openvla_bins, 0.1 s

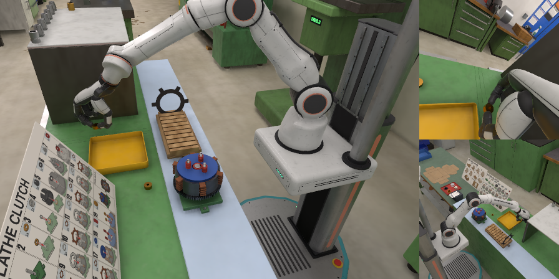R -417 -44 1075, 0 82 58, -96 -17 23, 9, tips 25 44 154, 26 86 156, 9 64 89, -15 61 79, -31 59 72. Base. Camera 1498, 4 -81 -59

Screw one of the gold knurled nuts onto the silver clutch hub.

145 131 114 127 136 131 0 128 128 128 128 128 128 128 128 128 128 128 128 128 128 128 128 128 128
